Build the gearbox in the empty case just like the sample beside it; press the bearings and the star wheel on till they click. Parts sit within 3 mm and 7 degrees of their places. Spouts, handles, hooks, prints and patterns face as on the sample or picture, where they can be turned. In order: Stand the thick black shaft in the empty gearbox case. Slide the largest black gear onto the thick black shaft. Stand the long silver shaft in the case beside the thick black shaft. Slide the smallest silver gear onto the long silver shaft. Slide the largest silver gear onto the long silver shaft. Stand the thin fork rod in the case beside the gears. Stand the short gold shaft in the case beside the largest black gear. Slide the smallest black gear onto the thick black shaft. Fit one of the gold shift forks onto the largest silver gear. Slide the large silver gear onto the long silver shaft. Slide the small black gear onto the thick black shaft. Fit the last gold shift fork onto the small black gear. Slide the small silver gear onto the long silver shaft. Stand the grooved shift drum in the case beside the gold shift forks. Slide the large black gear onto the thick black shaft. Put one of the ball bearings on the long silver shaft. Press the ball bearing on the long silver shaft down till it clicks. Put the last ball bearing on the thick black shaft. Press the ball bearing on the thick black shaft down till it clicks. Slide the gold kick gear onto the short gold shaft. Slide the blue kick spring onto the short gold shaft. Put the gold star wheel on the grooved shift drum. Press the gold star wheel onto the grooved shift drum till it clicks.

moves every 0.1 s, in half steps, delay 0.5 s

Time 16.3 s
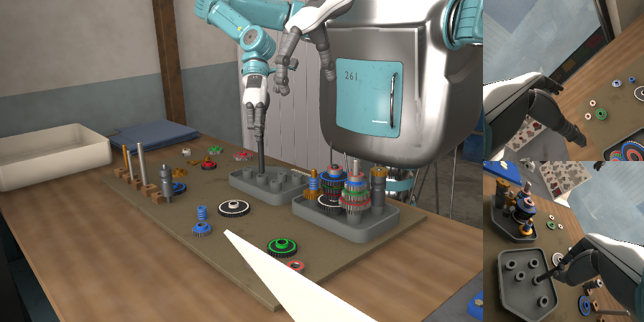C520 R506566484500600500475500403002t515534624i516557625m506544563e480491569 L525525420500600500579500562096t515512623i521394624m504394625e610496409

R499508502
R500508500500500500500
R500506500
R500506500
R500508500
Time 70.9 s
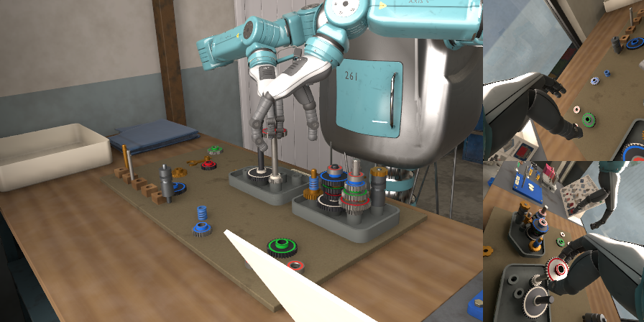C520 R514560475500600501500501400049t515512624i524576625m507576625e480525562 L516550424500600501595499532079t515501624i524406625m506406625e609507408

hold
R500512500
R500528500
R500546500
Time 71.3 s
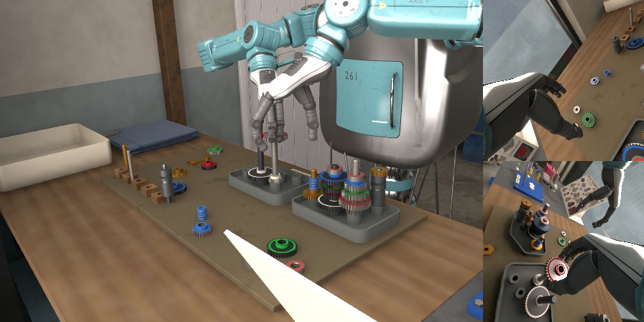C520 R514562475500600501500501400049t515512624i524576625m507576625e480527562 L516550424500600501595499532079t515500624i524406625m506406625e609507408

R500556500
R500562500
R502560501
R502552501
R500540500e504514505
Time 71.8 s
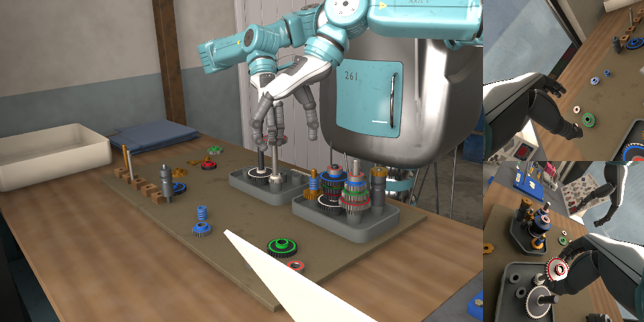C520 R514565475500600501500501400049t515512624i524576625m507576625e480528562 L516550424500600500595499532079t515500624i524406625m506406625e609507408

R500526500
R500514500
hold
hold
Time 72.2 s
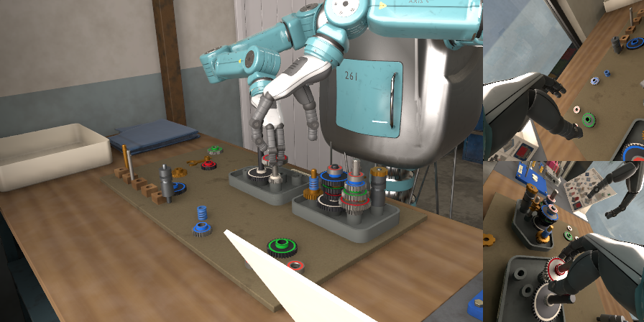C520 R514577475500600501500501400049t515512624i524576625m507576625e482535564 L516550424500600501595499532079t515500624i524406625m506406625e609507408

hold
Rt501507500i500496500m499497500
R500498500t501500500i500500501m500499500
Rt500499500i500501500m500501500
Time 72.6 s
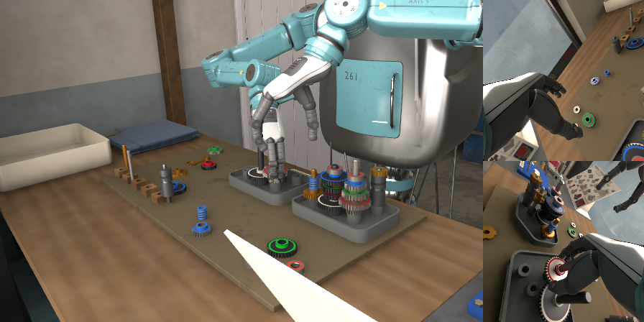C520 R514584475500600501500501400049t515512624i524576625m507576625e483537565 L516550424500600501595499532079t515500624i524406625m506406625e609507408

Rt500498500i500501500m501502500
Rt500498500i500502499m500502500
Rt500498500i500503500m500503500
Rt500493500i500510500m500509500
Rt500496500
hold
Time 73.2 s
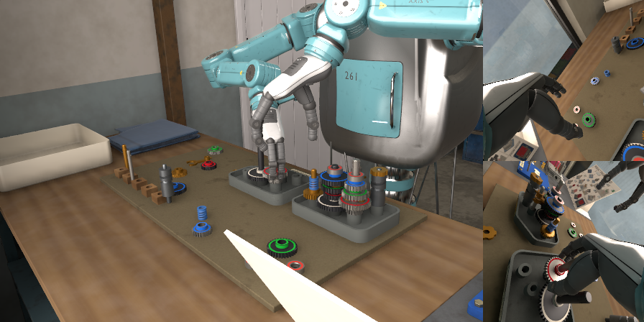C520 R514584475500600501500501400052t515510624i524577626m506577625e483537565 L516550424500600501595499532079t515501624i524406625m506406625e609507408

Rm500503500
R500492500
R500478500
R500458500t500501500
R500440500
